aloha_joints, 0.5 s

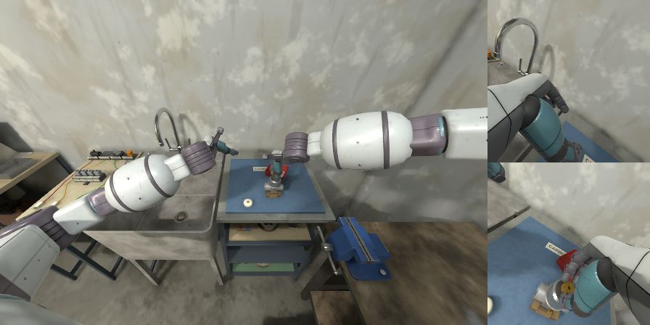R joints 118 29 -119 104 -126 51 -98, 731 0 142, -1 1 -100, 98 21 -1, 21, tips 22 37 152, 34 77 154, 9 81 154. L joints 53 52 -43 125 10 -77 131, 736 225 253, 68 -46 -57, -56 -83 0, 44, tips 22 -14 153, 22 -101 154, 8 -54 93. Torso joints 527. Camera 162 18 655, 76 18 -62, 23 -97 0
[0.930, 0.916, -0.755, 2.183, 0.178, -1.339, 2.282, 0.37, 0.022, -0.014, 0.153, 0.022, -0.101, 0.154, 0.008, -0.054, 0.093, 2.052, 0.504, -2.084, 1.819, -2.192, 0.898, -1.714, 0.18, 0.022, 0.037, 0.152, 0.034, 0.077, 0.154, 0.009, 0.081, 0.154, 0.527]

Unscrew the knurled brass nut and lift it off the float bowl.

[0.931, 0.916, -0.754, 2.184, 0.179, -1.339, 2.281, 0.37, 0.022, -0.013, 0.153, 0.022, -0.102, 0.155, 0.008, -0.055, 0.093, 1.986, 0.293, -1.991, 1.661, -1.991, 1.560, -0.905, 0.21, 0.023, 0.036, 0.152, 0.034, 0.078, 0.154, 0.009, 0.082, 0.154, 0.527]
